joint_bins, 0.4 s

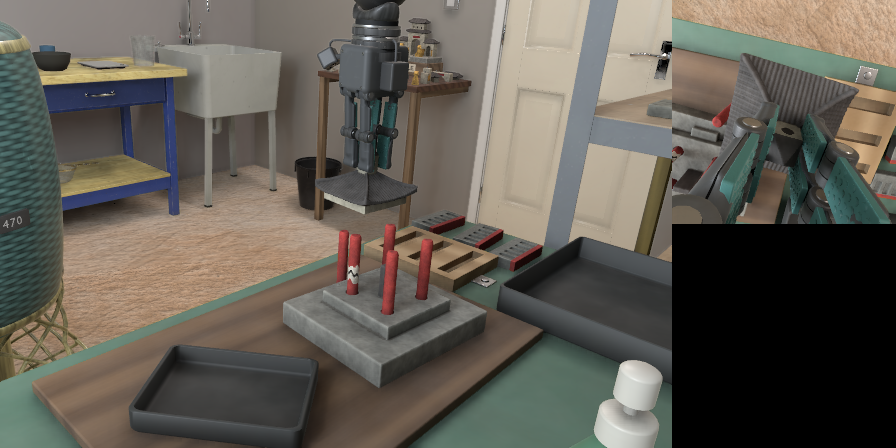R joints 140 -4 53 82 -30 -71 77, 684 228 186, 0 0 -100, 33 94 0, 21. Torso joints 515. Camera 1028 -504 387, -44 83 -36, 87 48 5

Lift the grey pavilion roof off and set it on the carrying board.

118 123 120 142 121 153 135 0 127
